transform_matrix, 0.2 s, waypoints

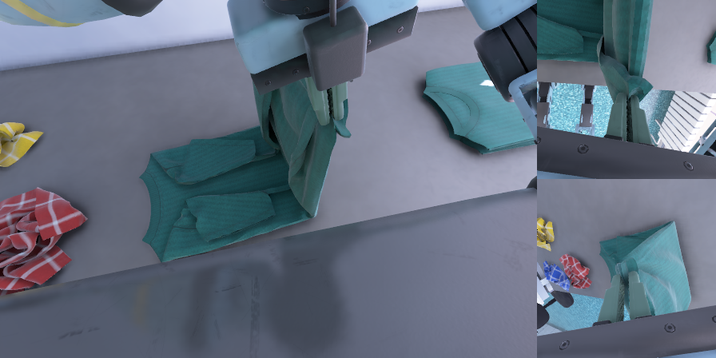R 573 -96 1058, -1 48 -88, 1 -88 -48, 8. L 349 -110 1066, 1 -30 -95, 0 -95 30, 3. Base. Head -12 63. Camera 188 -14 1253, 44 -9 -89, -20 -98 0
right matrix: 1.000 0.009 -0.008 0.573 0.012 -0.878 0.478 -0.096 -0.003 -0.479 -0.878 1.058; gripper: 0.008
left matrix: 1.000 -0.003 0.005 0.349 -0.001 -0.954 -0.300 -0.110 0.006 0.300 -0.954 1.066; gripper: 0.003
base: 0.000 0.000 0.000
head: -0.202 1.100

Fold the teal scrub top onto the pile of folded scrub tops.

right matrix: 1.000 0.011 -0.003 0.571 0.011 -0.878 0.478 -0.066 0.003 -0.478 -0.878 1.016
left matrix: 1.000 -0.003 0.004 0.346 -0.001 -0.954 -0.300 -0.067 0.004 0.300 -0.954 1.055; gripper: 0.001
head: -0.209 1.099
